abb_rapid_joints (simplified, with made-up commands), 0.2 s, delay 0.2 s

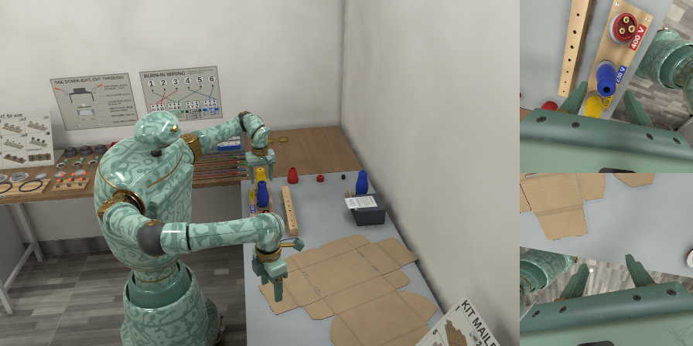R joints 124 37 -108 62 -109 112 -61, 639 -320 181, 1 0 -100, 73 -68 0, 66. L joints 107 66 -76 128 148 -129 -130, 409 275 161, -1 0 -100, -87 -50 0, 65. Torso joints 211. Base. Camera 941 -1133 1045, -31 81 -49, 94 32 -6
T_ROB_R: MoveAbsJ [124.2,36.8,-108.5,61.9,-109.5,111.8,-60.6], v10, fine, tool0;
T_ROB_R: g_MoveTo 66.2;
T_ROB_L: MoveAbsJ [106.9,65.6,-75.7,128.5,147.9,-128.8,-129.7], v10, fine, tool0;
T_ROB_L: g_MoveTo 64.8;
Set_torso [210.6];
Set_base [0.0,0.0,0.0];

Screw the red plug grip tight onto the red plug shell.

T_ROB_L: MoveAbsJ [116.7,71.7,-81.1,121.3,154.4,-134.0,-109.7], v200, fine, tool0;
Set_base [-0.2,0.0,0.0];
